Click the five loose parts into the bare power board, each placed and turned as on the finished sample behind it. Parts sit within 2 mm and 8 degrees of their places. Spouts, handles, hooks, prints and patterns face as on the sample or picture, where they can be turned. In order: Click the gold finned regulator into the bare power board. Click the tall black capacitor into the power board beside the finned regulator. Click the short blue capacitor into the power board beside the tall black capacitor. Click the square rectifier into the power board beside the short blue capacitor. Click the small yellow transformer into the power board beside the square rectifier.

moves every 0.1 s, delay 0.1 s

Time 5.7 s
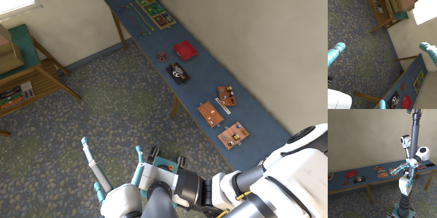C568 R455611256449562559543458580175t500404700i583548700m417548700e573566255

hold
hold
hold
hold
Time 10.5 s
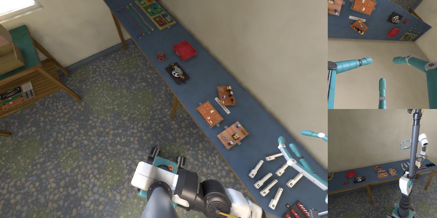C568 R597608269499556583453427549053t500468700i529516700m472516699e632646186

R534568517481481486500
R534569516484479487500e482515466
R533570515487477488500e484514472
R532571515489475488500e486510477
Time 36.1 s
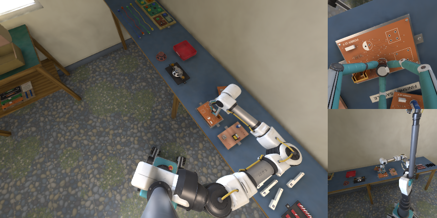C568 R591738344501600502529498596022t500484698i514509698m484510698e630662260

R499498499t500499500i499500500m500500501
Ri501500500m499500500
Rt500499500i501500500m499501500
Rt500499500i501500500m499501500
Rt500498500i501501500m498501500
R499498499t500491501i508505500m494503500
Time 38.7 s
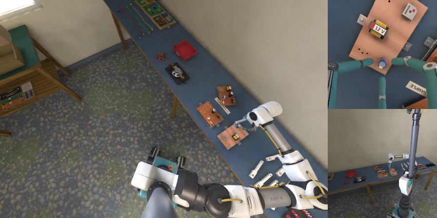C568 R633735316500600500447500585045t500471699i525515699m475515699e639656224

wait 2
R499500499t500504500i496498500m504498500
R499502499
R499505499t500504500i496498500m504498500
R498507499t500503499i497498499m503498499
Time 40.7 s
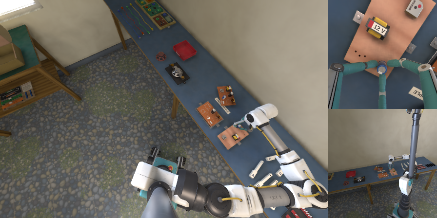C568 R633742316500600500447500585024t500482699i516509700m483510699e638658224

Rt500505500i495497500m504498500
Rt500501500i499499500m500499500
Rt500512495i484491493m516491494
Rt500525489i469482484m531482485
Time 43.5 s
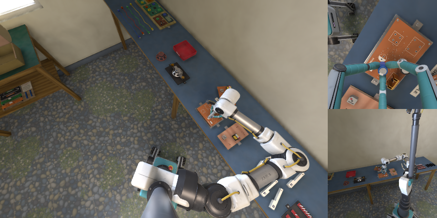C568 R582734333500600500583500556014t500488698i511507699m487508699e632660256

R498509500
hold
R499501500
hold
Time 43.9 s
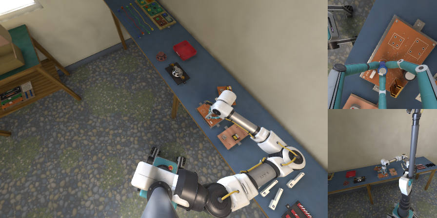C568 R581738333500600500584500554015t500487698i511507699m487508699e632661256

R499499499
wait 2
R498499500501501499500
R498500500501502498500
R498501500501503497500
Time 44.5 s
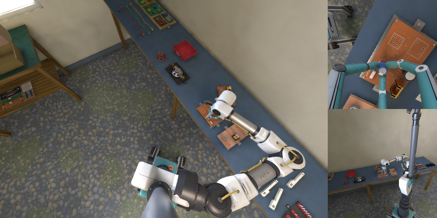C568 R581738333500600500584500554015t500487698i511507699m487508699e632661256

R498502501501503496500
R498503500
R498503500
R499504499
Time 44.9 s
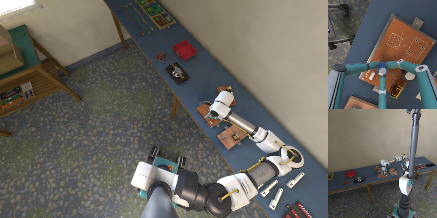C568 R581739333504600501586496551015t500487698i511507699m487508699e631662257

R499506499
R499506499
R499506499t500522491i469482484m532480483e500500500
Rt500525490i465480482m536478480
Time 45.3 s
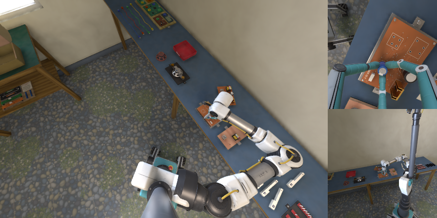C568 R582741334504600502586496551015t500487698i511507699m487508699e631663258

Rt500529488i462478478m539476477
Rt500530487i460477477m541475476
hold
hold
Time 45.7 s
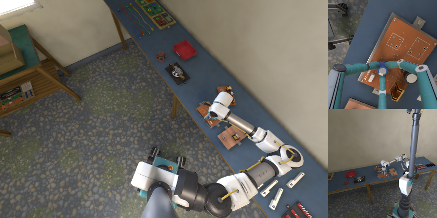C568 R582741334504600501586496551014t500488698i511507699m487508699e631662258

R499504499
R499507499
R499510499
R498513498
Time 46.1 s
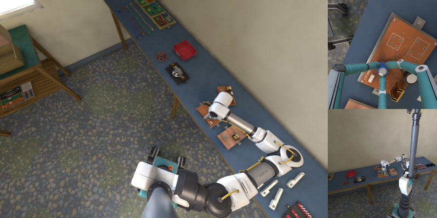C568 R582741334504600502586496551014t500488698i511507699m487508699e631662258

R498514498t500531486m540476478
R498515498
hold
R499514499
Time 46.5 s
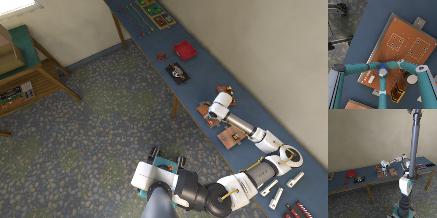C568 R582742335505600502586495551014t500489697i510508698m487509698e632663259

R500510499
R500505499
R500502499
R500499499
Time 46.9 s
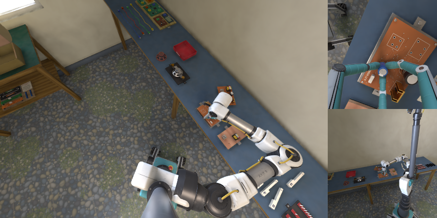C568 R582742334504600502586495551014t500489697i510507698m487509699e632663259

hold
hold
hold
R499499499t500516494i479487491m521487491
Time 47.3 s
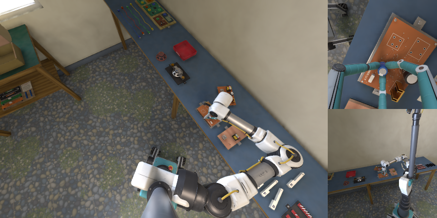C568 R582741333504600501586496551014t500488697i510507698m487508699e631662258

Rt500500499i499500500m500500501
Rt500499500i501500500m499500500
R499499499t500499500i501501500m499501500
Rt500499500i501501499m499501499
Rt500498500i501501500m498501500
R499497499t500490501i509505500m493504500
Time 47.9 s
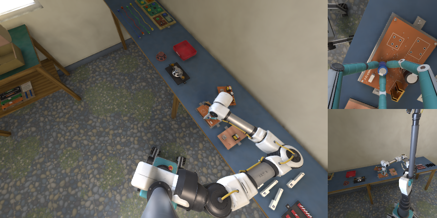C568 R581741333504600501586496551020t500485698i513509699m484510699e631662257

R499494499t500490501m494503500
R499489500t500493501m495502500
R499484499500501500500t500498501
R502479494500504500500t500499501i501500501
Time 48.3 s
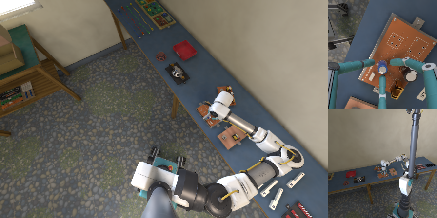C568 R581739333504600501586496551039t500475699i522514699m478513699e631662257

R507477487500508500500
R516480474500515501500
R524484462500522501500
R532491450500529502500e517490439
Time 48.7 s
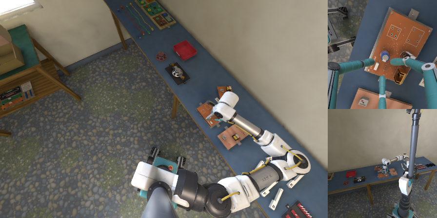C568 R585732327503600501592496539040t500474700i523514700m477513699e634659252

R536496443500533502500
R536500441500534502500
R533504444499532502500
R527510454499526501500
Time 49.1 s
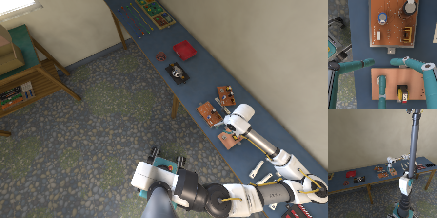C568 R598731308501600501600499500040t500474700i523514700m477513699e639656229

R520516467499519501500
R511520481499511500500
R504519491
R500514497
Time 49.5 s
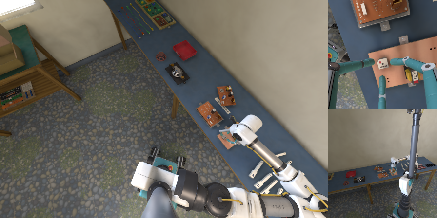C568 R604738297500600500598500478040t500474700i523514700m477513699e638656212

R499507500
R499503500
hold
hold
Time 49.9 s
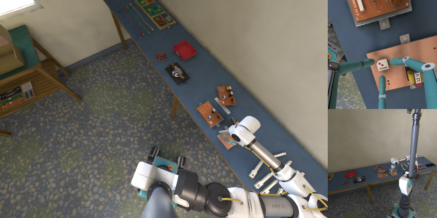C568 R605740297500600500598500478040t500474700i523514700m477513699e638657212

hold
R498500499
R498501500
R499504500
R499507500
R499508499
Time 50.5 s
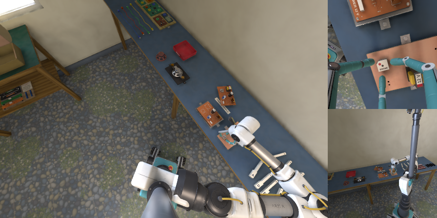C568 R605741297500600500598500478040t500474700i523513700m477513699e638657213

R499507499
R499504499
hold
hold
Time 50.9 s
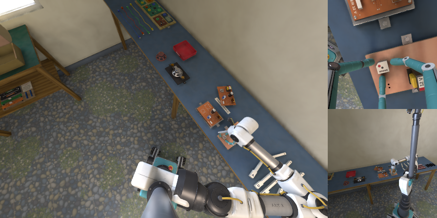C568 R605744296500600499598500478040t500474700i523514700m477513699e638658213

hold
Rt500503500i497498500m502499501
Rt500505500i495497500m504498501
Rt500505500i495497500m504498500
Rt500505500i495497500m505497500
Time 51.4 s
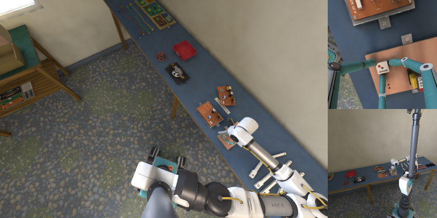C568 R605744296500600500598500478032t500478700i519511700m480512700e638658213

Rt500505500i495497500m505497500
Rt500505500i495497500m505497500
Rt500506498i492495497m508495497
Rt500519493i476485489m524486489
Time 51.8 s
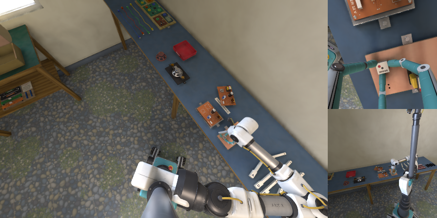C568 R605744297500600500598500478025t500481700i516510700m483510700e638658213

Rt500530487i462477479m538478480
Rt500534485i459475476m541476477
hold
R498498500i460474477m540474478
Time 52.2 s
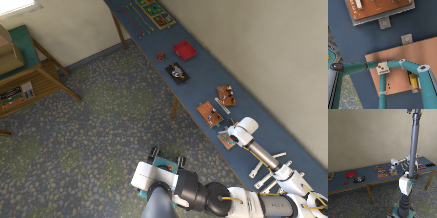C568 R605744296500600500598500478021t500484698i514510699m486510699e638658213

R498497500t500531487i460473477
R499494500
R499491500
R499486499
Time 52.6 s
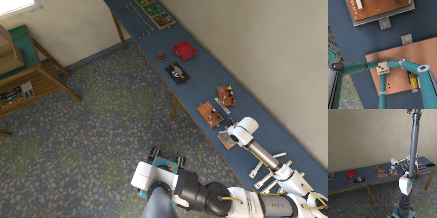C568 R605743297500600500598500478021t500483698i514510699m486510699e638657213

R498481500500499500500
R495475504500495500500
R491473512500489500500
R484477523500479500500
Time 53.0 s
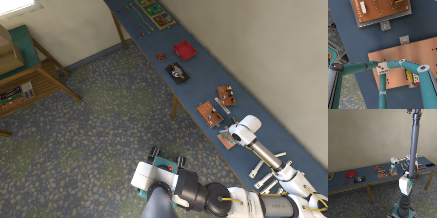C568 R603735298500600500599500484021t500483698i514510699m486510699e639656214

R477483534500470500500e500499542
R470490545500460500500i461472477m539474478e498500555
R466495551500454500500
R463498554500451500500
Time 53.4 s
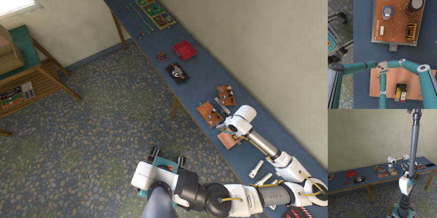C568 R596731311500600500598500521021t500483698i514510699m486510699e639656227

R463499555500450500500
R462499555501450500500
R463499554501450500500e479502559
R466502550501454500500e478502552
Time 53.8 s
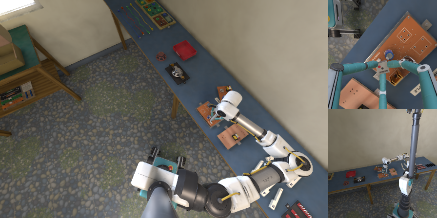C568 R583731330500600499568500574021t500483698i514509699m486510699e634658251

R471507544501460500500e478503545
R478513532501470500500
R485517521501480500500m539473478
R492517510501490500500
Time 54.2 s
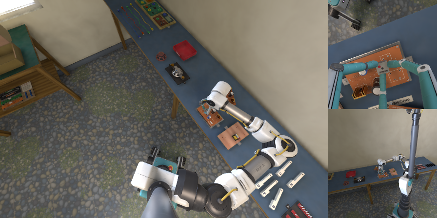C568 R574735345500600500525500597021t500483698i514509699m486510699e625660270

R496515503
R499509500
R499505499
hold
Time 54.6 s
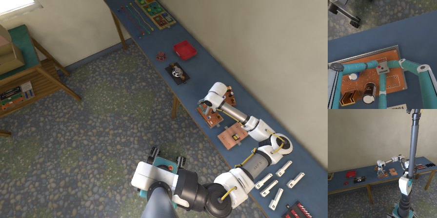C568 R573740347500600500522500598021t500483698i514509699m485509699e624662271

hold
hold
R499499499i461472477m538473478
R499500499501499500500
R499501498
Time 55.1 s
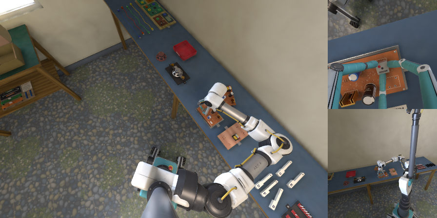C568 R573740346500600500522500598021t500483698i514509699m485509699e625662270

R499501498502500499500
R499502499
R499503499
R499504499i462471477
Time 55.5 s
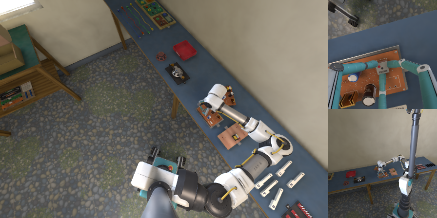C568 R573741346501600502522498598021t500483698i514509699m485509699e625663270

R499504499
hold
hold
hold
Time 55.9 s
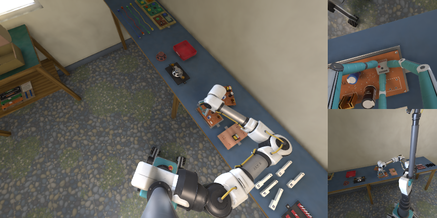C568 R573743346501600502522498598021t500482698i514509699m485509699e625664270

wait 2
Rt500488500i511507500m489507500
Ri510506499m490506499
Rt500488500i510506499m490506499
Rt500495501i508504501m493504501
Rt500502501i501500501m499500501
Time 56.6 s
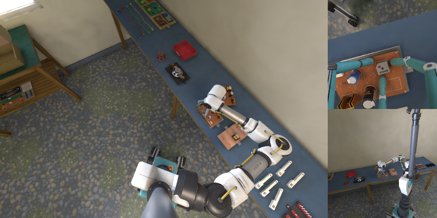C568 R573743346501600502522498598045t500470698i524514698m476515698e625664270

Ri498499501m502499501
R499499500
Rt500501500m502499500
hold
hold
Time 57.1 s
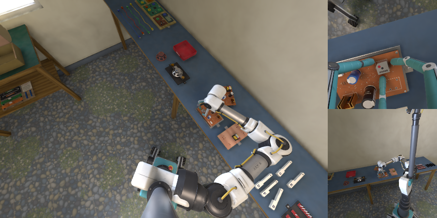C568 R573743346501600502522498598041t500473699i523514699m477514699e625664270

R499495499
R499491499
R499488500
R499488500
hold
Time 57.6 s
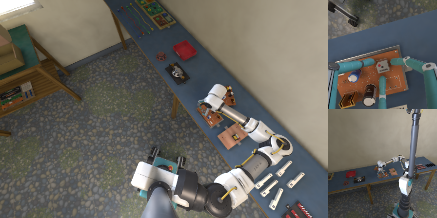C568 R573741346501600502522498598041t500473699i523514699m477514699e625663269

R499495499
hold
hold
hold
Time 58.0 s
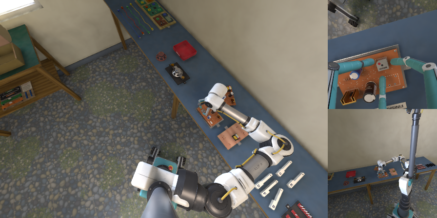C568 R573739346501600502522498598041t500473699i523514699m477514699e625662269

Rt500502500i498498500m501499500
R498498500t500508500i493496500m506496500
Rt500511500i490494500m509494500
Rt500511500i490494500m510494500
R499499499499500500500t500501500i498499500m501500500
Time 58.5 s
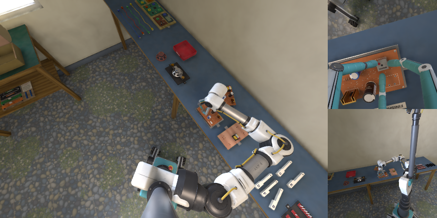C568 R573739346501600502522498598022t500483699i515509700m484509699e625662270

Rt500509497i488493495m511494496
R499500499t500502500i498499500m501499500
R499500500t500502501i499499501m502499501
Rt500501500i499499500m502499500
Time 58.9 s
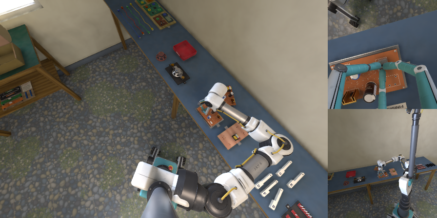C568 R573739346500600501522499598010t500488699i509505699m490506699e625662270

R499500500499500500500t500515494i482489492m519489492
Rt500501500i499500500m501499500
R499501499t500506498i491495497m508495497
R499503499t500496502i505503502m496503502
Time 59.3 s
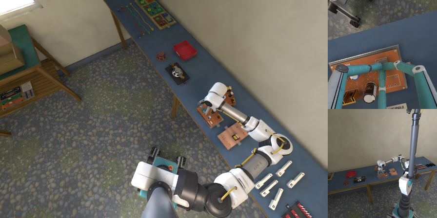C568 R573739346500600500522500598001t500492698i505502698m494503697e625662270

R499505499
R498508499i504503502
R498510499t500499501
R498514499i502502501m498501501
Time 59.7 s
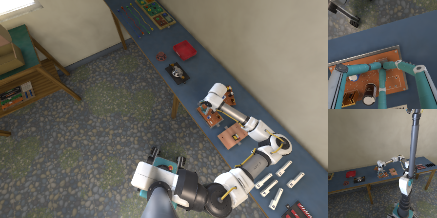C568 R573741347500600501522499598006t500490699i508504698m492504698e625663271

R498517499t500501500i498499500m502499500e499505500
R498519499t500505499i493496498m507496498
R497519499t500509497i488493495m512493495
R497518498t500512496i484491494m516491494
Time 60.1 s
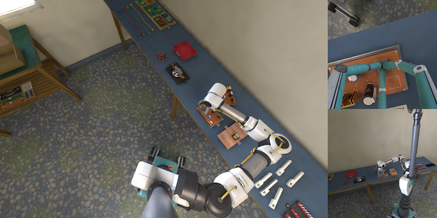C567 R574742348501600501522499598002t500491697i506503697m495503697e625663273

R498514499499500501500t500512497i485491494m514492494
R498507500t500514496i482490492m518490492
R499499500t500515496i481490492m519490492
R499493500t500514495i482490492m518491492
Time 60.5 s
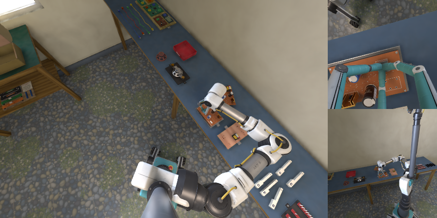C568 R573742348500600500522500598000t500494696i504502696m496502696e625663272

R500489500t500512496i484491493m516492493
R499489499t500508497i488493495m512494495
Rt500495503i505503503m495504503
hold
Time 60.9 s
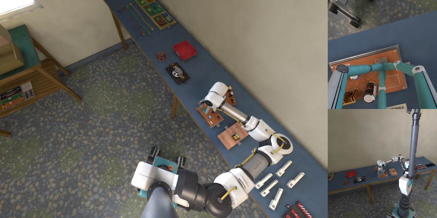C568 R573739347500600500522500598000t500494697i504502697m495502697e625662271

Rm496503502
hold
Rt500498500i503502500m498501500
R499496500t500492500i507504500m493504500
R500492499t500487500i511507500m489506500
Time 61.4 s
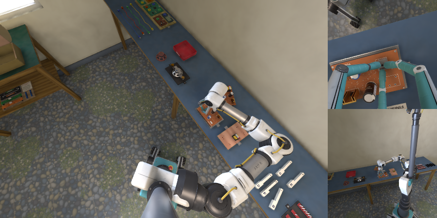C568 R573739346500600500522500598011t500488700i510506700m490506700e625662270

R503485496500501500500t500485500i514508500m486508500
R507481491500503500500t500488500i512507500m488507500
R517480483500508500500m493504500
R526484474500512500500
